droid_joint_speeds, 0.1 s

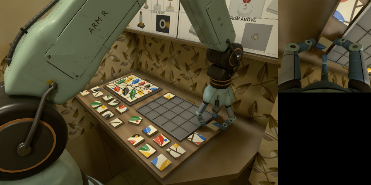R joints 22 38 100 6 34 -97, 456 -198 841, 0 0 -100, 35 94 0, 56, tips 0 -36 147, 32 18 147, -31 18 147. Torso joints 276. Base. Camera -103 -288 1294, 70 50 -51, 54 -84 -9

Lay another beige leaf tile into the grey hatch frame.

[0.00, 0.07, -0.01, 0.01, -0.07, -0.01, 0.61, 0.000, 0.000, 0.000, 0.000, 0.000, 0.000, 0.000, 0.000, 0.000, 0.000, 0.000, 0.000, 0.00]
